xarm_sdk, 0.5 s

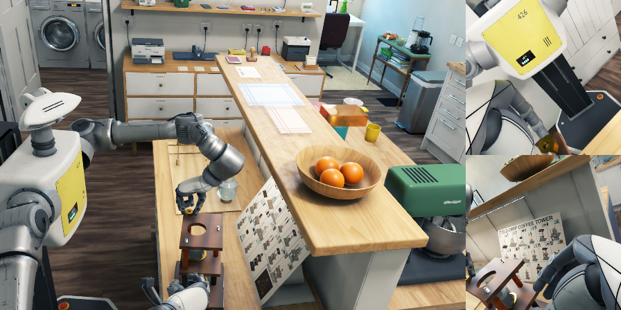R 524 -361 1090, -29 82 -50, 94 33 0, 19, tips 16 33 134, 25 69 135, 6 68 135, -11 69 131. L 507 -60 1077, -1 0 -100, 100 -1 -1, 10, tips 16 -33 134, 16 -69 135, 7 -49 67, -11 -46 60. Base. Camera 591 -1080 1888, 3 86 -50, 100 1 8
right.set_servo_cartesian([524.4, -360.8, 1090.1, -179.7, -60.3, 108.9])
right.set_gripper_position(157)
right.move_thumb(15.7, 33.1, 134.1)
right.move_index(24.8, 68.6, 135.5)
right.move_middle(6.5, 68.2, 134.9)
right.move_ring(-11.3, 69.3, 131.4)
left.set_servo_cartesian([506.8, -59.9, 1076.6, -179.7, 0.1, 89.7])
left.set_gripper_position(78)
left.move_thumb(15.7, -33.0, 134.2)
left.move_index(16.4, -69.0, 135.0)
left.move_middle(7.2, -48.6, 67.5)
left.move_ring(-10.8, -46.2, 60.0)
base.move(0.0, 0.0, 0.0)

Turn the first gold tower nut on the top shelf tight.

right.set_gripper_position(158)
right.move_thumb(16.0, 32.8, 134.2)
right.move_index(24.6, 68.5, 135.7)
right.move_middle(6.5, 68.4, 135.0)
right.move_ring(-11.3, 69.4, 131.4)
left.set_servo_cartesian([506.8, -59.8, 1080.1, -180.1, -0.1, 113.0])
left.set_gripper_position(105)
left.move_thumb(15.5, -30.3, 134.3)
left.move_index(17.3, -72.1, 135.3)
left.move_middle(7.2, -48.1, 68.0)
left.move_ring(-10.8, -45.7, 60.3)
